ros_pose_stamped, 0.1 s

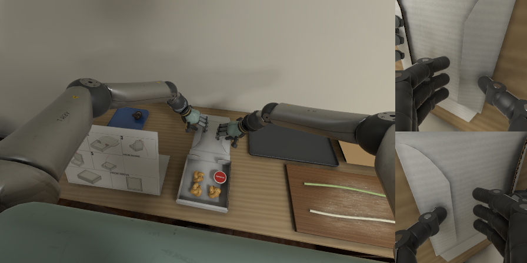R 615 -48 37, 18 47 -86, 0 88 48, 32, tips 0 -27 145, 23 23 147, 0 23 147, -23 23 147. L 653 76 37, 11 -46 -88, 2 89 -46, 34, tips 0 30 144, 23 -23 146, 0 -22 146, -23 -22 146. Base. Head 9 54. Camera 122 12 748, 58 9 -81, 15 -99 0
right_pose: {position: {x: 0.6154, y: -0.0479, z: 0.0370}, orientation: {x: 0.022, y: 0.964, z: 0.248, w: 0.089}}
right_gripper: {position: 0.0324}
right_thumb: {thumb_x: 0.0000, thumb_y: -0.0272, thumb_z: 0.1451}
right_index: {index_x: 0.0230, index_y: 0.0228, index_z: 0.1469}
right_middle: {middle_x: 0.0000, middle_y: 0.0229, middle_z: 0.1466}
right_ring: {ring_x: -0.0230, ring_y: 0.0226, ring_z: 0.1466}
left_pose: {position: {x: 0.6530, y: 0.0758, z: 0.0366}, orientation: {x: -0.003, y: 0.970, z: -0.236, w: 0.057}}
left_gripper: {position: 0.0344}
left_thumb: {thumb_x: 0.0000, thumb_y: 0.0299, thumb_z: 0.1440}
left_index: {index_x: 0.0230, index_y: -0.0226, index_z: 0.1463}
left_middle: {middle_x: 0.0000, middle_y: -0.0223, middle_z: 0.1464}
left_ring: {ring_x: -0.0230, ring_y: -0.0225, ring_z: 0.1465}
base: {forward: 0.0000, left: 0.0000, turn_left: 0.000}
head: {pan: 0.150, tilt: 0.950}

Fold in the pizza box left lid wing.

right_pose: {position: {x: 0.6156, y: -0.0471, z: 0.0348}, orientation: {x: 0.025, y: 0.969, z: 0.230, w: 0.088}}
right_gripper: {position: 0.0375}
right_thumb: {thumb_x: 0.0000, thumb_y: -0.0327, thumb_z: 0.1471}
right_index: {index_x: 0.0230, index_y: 0.0227, index_z: 0.1469}
right_middle: {middle_x: 0.0000, middle_y: 0.0230, middle_z: 0.1466}
right_ring: {ring_x: -0.0230, ring_y: 0.0224, ring_z: 0.1468}
left_pose: {position: {x: 0.6518, y: 0.0670, z: 0.0272}, orientation: {x: 0.000, y: 0.966, z: -0.254, w: 0.055}}
left_gripper: {position: 0.0335}
left_thumb: {thumb_x: 0.0000, thumb_y: 0.0289, thumb_z: 0.1464}
left_index: {index_x: 0.0230, index_y: -0.0222, index_z: 0.1464}
left_middle: {middle_x: 0.0000, middle_y: -0.0221, middle_z: 0.1460}
left_ring: {ring_x: -0.0230, ring_y: -0.0228, ring_z: 0.1466}
base: {forward: 0.0000, left: -0.0001, turn_left: 0.000}
